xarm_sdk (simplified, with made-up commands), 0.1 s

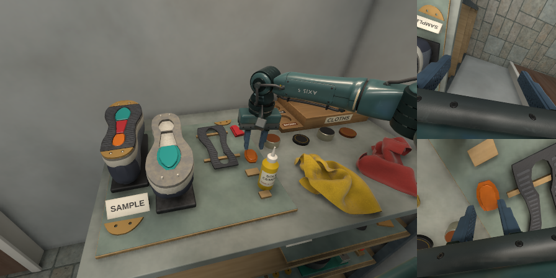R 529 -327 60, 0 1 -100, 31 95 1, 36. L 451 283 292, 0 0 -100, 0 100 0, 110. Base. Head -19 38. Camera 111 -29 469, 74 -26 -62, -33 -94 0
right.set_servo_cartesian([528.5, -327.2, 59.6, 179.6, 0.0, 161.8])
right.set_gripper_position(278)
left.set_servo_cartesian([450.6, 283.5, 291.6, 180.0, 0.0, -180.0])
left.set_gripper_position(850)
base.move(0.0, 0.0, 0.0)
head.move(-19.5, 38.1)

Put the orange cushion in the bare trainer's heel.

right.set_servo_cartesian([528.2, -325.0, 54.6, 179.6, 0.0, 162.3])
base.move(-0.1, -0.2, 0.0)
